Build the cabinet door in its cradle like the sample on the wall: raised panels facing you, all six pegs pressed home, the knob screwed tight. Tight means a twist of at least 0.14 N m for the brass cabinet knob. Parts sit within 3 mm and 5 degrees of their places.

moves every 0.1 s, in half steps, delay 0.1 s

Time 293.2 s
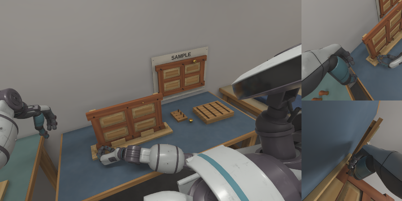C530 R415688439452516586416520449000t521548653i533569654m509564654e573685398 L373618406500600501509501400037t522471653i533414655m509414655e408588275

R496500500501518498500e473500473
R498498499
hold
hold
hold
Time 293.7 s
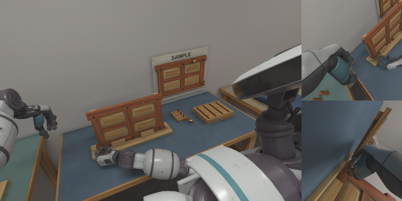C530 R414688439463516592411521461000t521548653i533569654m509564654e567685392 L373618406500600501509501400037t522471653i533414655m509414655e408588275

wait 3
R497502505498500499500e498492513
R494504513e497484523
R492504516e497480528
R494504513e498482526
R495502511e499484524
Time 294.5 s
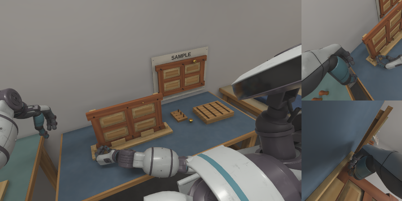C530 R413689441464517592411521461000t521548653i533569654m509564654e567682395 L373618406500600501509501400037t522471653i533414655m509414655e408588275

R496504512497498501500e499484524
R494502513e499482524
R493500514e497480523
Re497486514
hold
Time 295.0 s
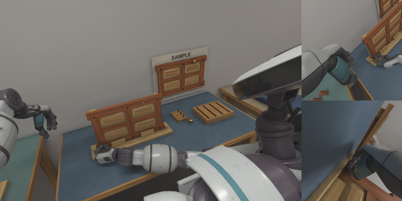C530 R411689444463518591411520460000t521548653i533569654m509564654e566678401 L373618405500600501509501400037t522471653i533414655m509414655e408588275

R501502503
hold
Rt500502499i500498500
Rt500501500i500499500
Rt500499500i500501500
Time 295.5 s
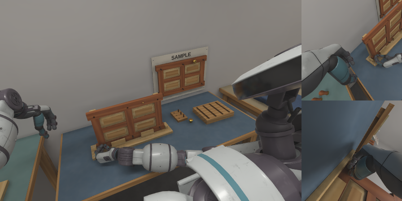C530 R411689444463518591411521460000t521548653i534569654m509563653e566677402 L373618405500600501509501400037t522471653i533414655m509414655e408588275

Rm500501500
Rt500499500i500501500m500502500
Rt500499500i500501500m500503500
Rt500496500i500504500m500505501
Rt500492500i500508500m500512501
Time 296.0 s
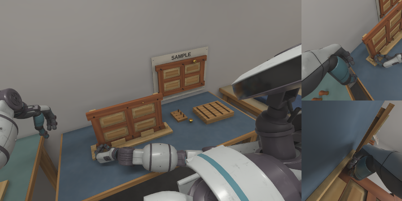C530 R411689444463518591411521460000t521547653i534571655m509564653e566677402 L373618405500600501509501400037t522471653i533414655m509414655e408588275

Rt500489500i500509500m500516502
Rt501490500i500505500m500516501
Rt501493500i500501500m500511501
Rt501500500i500498500m500507501
Rt500509499m500499500
